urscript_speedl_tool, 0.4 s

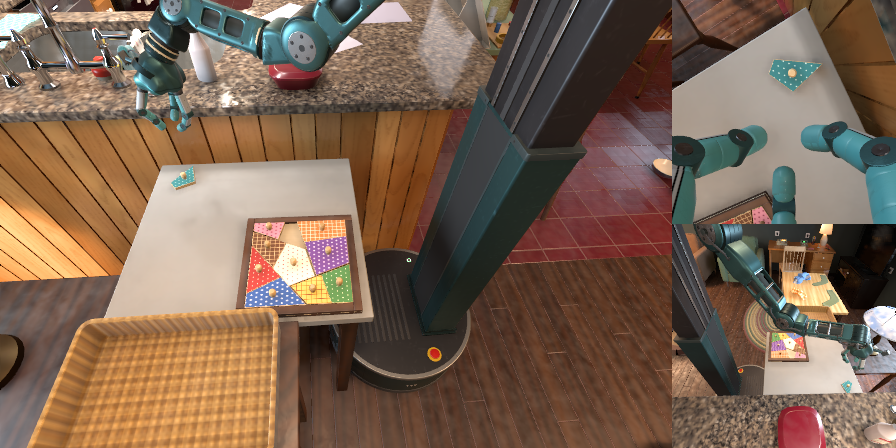R -379 458 683, -14 99 2, 81 11 58, 31, tips 0 -24 152, 21 12 152, -20 12 152. Base. Camera 1414, 1 77 63, 100 -2 0

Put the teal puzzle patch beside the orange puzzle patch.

speedl(in_tool([0.111, -0.051, -0.027, 0.00, 0.07, 0.29]), a=5)
rq_move(201)
set_thumb([0.000, 0.000, 0.000])
set_index([0.000, 0.000, 0.000])
set_middle([0.000, 0.000, 0.000])
set_base([0.000, 0.000, 0.000])
